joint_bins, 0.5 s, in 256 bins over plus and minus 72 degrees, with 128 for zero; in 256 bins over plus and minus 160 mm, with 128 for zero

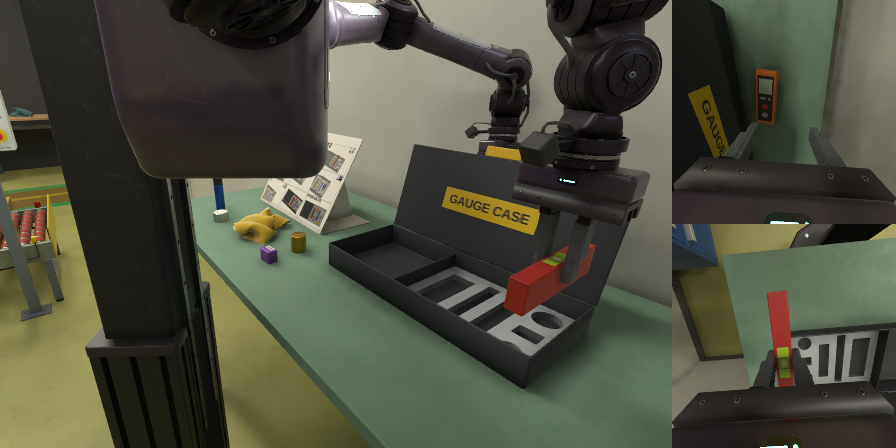R joints 115 29 -118 117 -66 12 142, 407 -98 1032, 0 0 -100, -55 83 0, 21. L joints 104 45 -127 66 -67 30 49, 563 365 989, -5 -18 -98, 89 44 -13, 72. Torso joints 820. Base. Camera 127 -467 1229, 5 93 -36, 100 -5 1

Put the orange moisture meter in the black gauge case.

128 128 128 128 128 128 128 0 110 134 134 126 140 137 127 167 128 128 128 128
